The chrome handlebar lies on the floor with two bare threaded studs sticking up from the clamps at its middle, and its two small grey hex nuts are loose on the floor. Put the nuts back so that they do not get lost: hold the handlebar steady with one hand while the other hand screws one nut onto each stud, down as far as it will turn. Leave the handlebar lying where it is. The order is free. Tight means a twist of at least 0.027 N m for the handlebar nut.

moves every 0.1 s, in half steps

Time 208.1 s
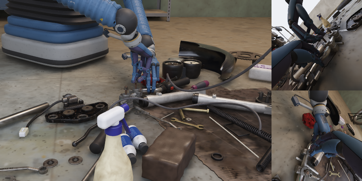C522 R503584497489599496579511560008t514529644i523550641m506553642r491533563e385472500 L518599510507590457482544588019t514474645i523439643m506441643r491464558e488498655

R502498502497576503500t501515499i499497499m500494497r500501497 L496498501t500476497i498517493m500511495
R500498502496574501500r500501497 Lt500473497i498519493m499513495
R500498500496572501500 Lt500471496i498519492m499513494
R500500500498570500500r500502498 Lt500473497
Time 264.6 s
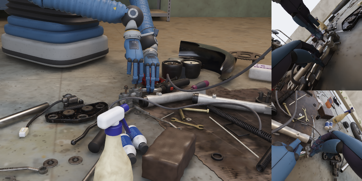C522 R503585498498599514499514401006t514529644i524553642m506547640r491536557e385496527 L518600511503590456491544589019t514473646i523438643m507441642r491464558e495493653

R498500502495620505500 Lt501469495i497524489m499514493
R500500502493620506500t505512500m500501501e603516575 Lt501467494
R498500502495620505500t504514500i497490496m501500500
R500500502495620505500t502515499i497489496m500499500
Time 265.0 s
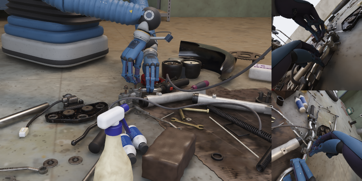C522 R503585498507599510423511438006t517529644i524552642m506548641r491536557e403500542 L518600510503590456491544589019t514473644i522438643m507441642r491464558e495493653

R498500502497622505500t502516499m500498499e602486551 Lt500469497i498523490m499513494
R499500504497612505500t501517499i498488495 Lt500472498i498522491
R499500504497570505500t502516499i498490496 Lt500474498m499512495
R499500504499526504500t502514499
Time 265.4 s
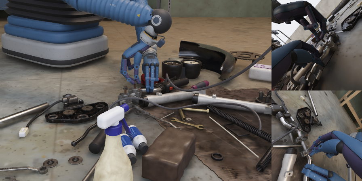C522 R503585498509600502401509506005t516530644i525552642m505549641r491536557e418498551 L517599510503590456491544589018t514473645i522438643m507441642r491464558e495493653

Rt502513499 Lt500469495i498524489m499514493
Rt502512499i497491496m501498499 Lt501467495m499515493
Rt501511500m501499500
Rt501510500
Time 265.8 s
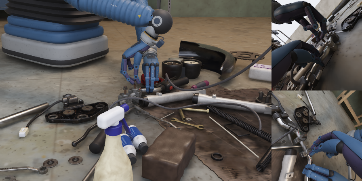C522 R503585498508600502401508508006t516530644i524553643m506549641r491536557e419498551 L517599510503590456492544589018t514473645i522438643m507441642r491464558e495493653

Rt501508500i498492497m500499500 Lt500468496m499514494
R500500500500498500500t500503500i499497499m500499500
R500500500500492500500t500500499i500501500m500501500
R500500500500472500500t500499500
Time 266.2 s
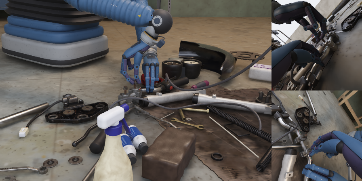C522 R503585498508600502400508503008t516529644i524554643m506549641r491536557e419498551 L517599510503590456491544589018t514473645i522438643m506441642r491464558e495493653

R500500500500448500500
R500498498502418498500t500499500i499500500m500502500e450510468
R502498498503394497500t500498500i500502499m500504500
R500498498503382497500t499494500i500506499m500511501r500499503
